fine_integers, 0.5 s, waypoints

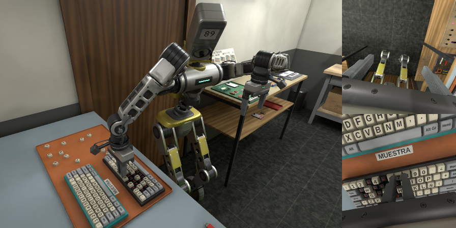R 254 -522 50, 0 0 -100, -99 -12 0, 13. L 398 13 243, 0 0 -100, 0 -100 0, 110. Base. Camera 822 -720 619, -71 52 -47, 57 82 4
25392,-52156,4964,-23537,20784,-38,1322,39846,1349,24296,31403,37,3,11000,0,0,0

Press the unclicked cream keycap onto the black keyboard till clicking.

25402,-52160,4467,-23524,20802,-35,0,39866,1333,24288,31403,35,3,11000,21,1,-2
